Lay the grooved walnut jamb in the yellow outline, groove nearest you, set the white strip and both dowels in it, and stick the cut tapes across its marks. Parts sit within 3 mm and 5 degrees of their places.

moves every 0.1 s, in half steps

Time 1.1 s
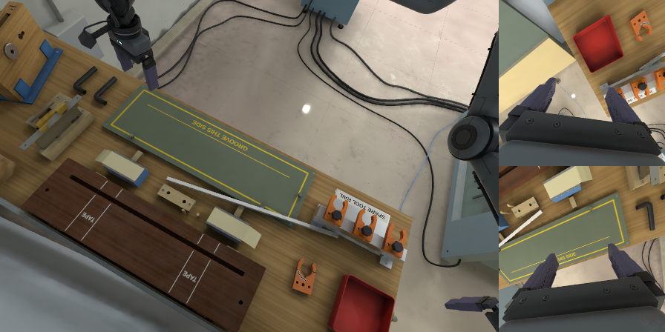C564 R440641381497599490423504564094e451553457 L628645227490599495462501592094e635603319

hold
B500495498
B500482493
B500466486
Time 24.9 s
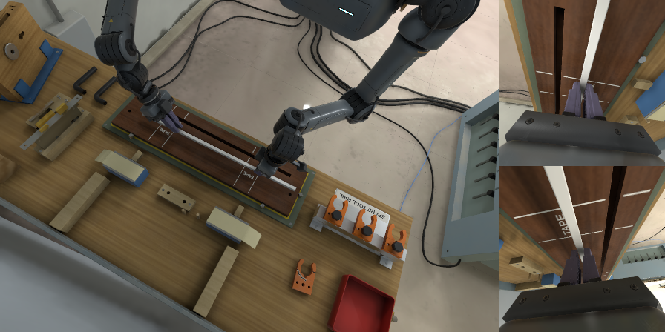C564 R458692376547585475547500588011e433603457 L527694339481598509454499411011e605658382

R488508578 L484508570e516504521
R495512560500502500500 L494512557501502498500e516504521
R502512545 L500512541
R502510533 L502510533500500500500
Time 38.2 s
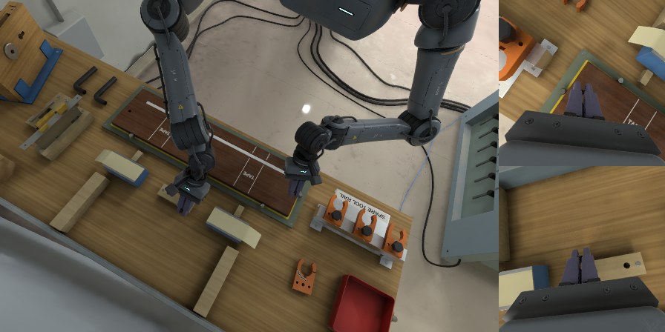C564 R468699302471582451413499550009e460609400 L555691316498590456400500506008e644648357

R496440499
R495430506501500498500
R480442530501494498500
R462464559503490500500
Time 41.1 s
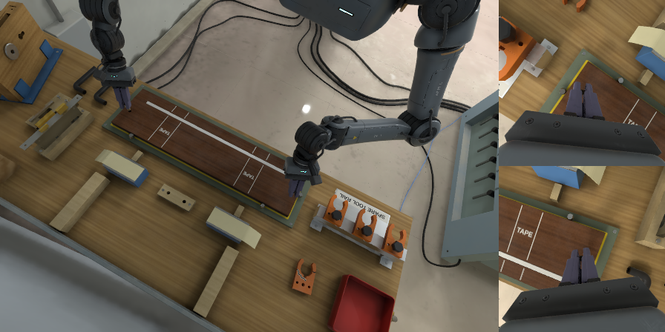C564 R412691392502590457400501497009e432585481 L555691316498590456400500506008e644648357

R500508500499500502500 L500506500
R501514498497500503500 L501510498
R501512498 L503510500
L500506500
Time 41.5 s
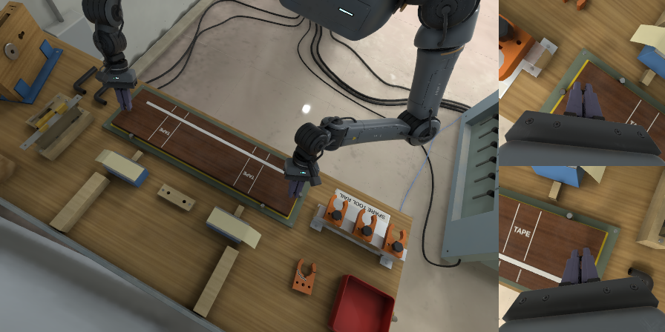C564 R412693392501590456400499497009e432586480 L555692315498590456400501506008e644648358

R498502499 L498504499
R500502500497500500500 L498502499499500502500
R500502500492502501500 L497500500492500501500
R500502503486500499500 L500498503484500500500
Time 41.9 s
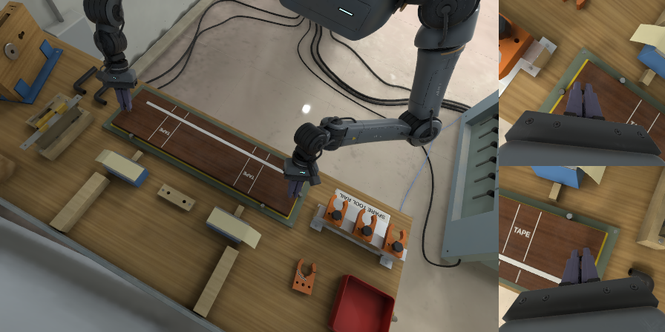C564 R412693392500589454400499497009e432586481 L555693316498589454400500506008e645647355

R500502503480500499500 L499498504480502502500
R501502506479500501500 L502498504480500502500
R501502506484500500500 L503502503486500501500
R500504503493500499500 L502504501493500499500
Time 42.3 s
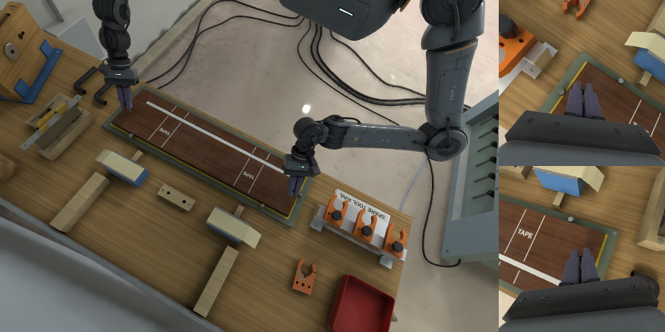C564 R412693393501581441400499497009e434586486 L555693317496582442400500506008e645635338

R500508503 L502508501
R500512503 L502512501
R500516503503500500500 L502514501
R502516501 L502512501503500500500
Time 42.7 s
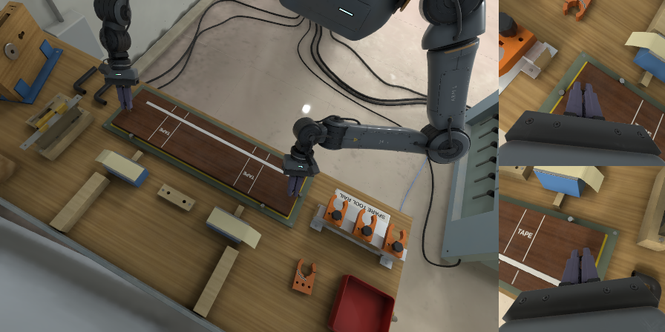C564 R412694393501580441400500497009e434586486 L555694317497581441400500506008e644634336

L502510501
hold
hold
hold
hold
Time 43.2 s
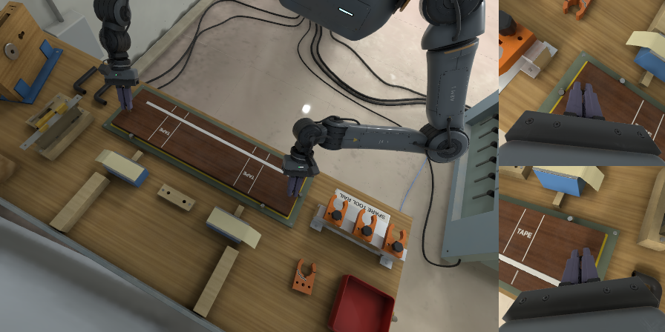C564 R412694393501581441400500497009e434587486 L555694317497581442400500505008e645634337

R500506500503518500500 L500504500503518500500
R498502499504536501500 L500502500503536500500
R498502499503552500500 L498502499502552501500
R498500499501562498500 L496500499501562498500
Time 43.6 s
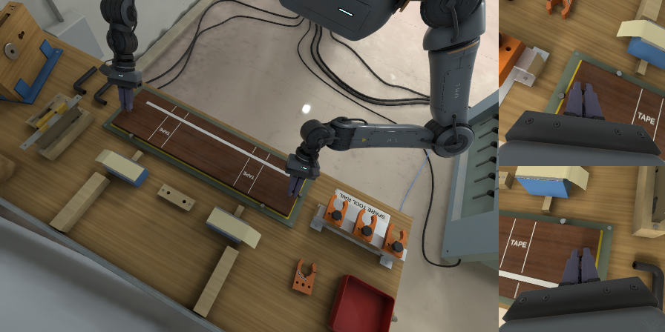C564 R412695393488582444402500521009e434587487 L555694316483582445404499529008e653636344

R497498500500564500500e496500489 L497500500498566499500
R496498499500562500500 L497500500498564499500e544502557
R496500499500550500500 L500500500500550500500
R499500502500534500500 L500500500500534500500
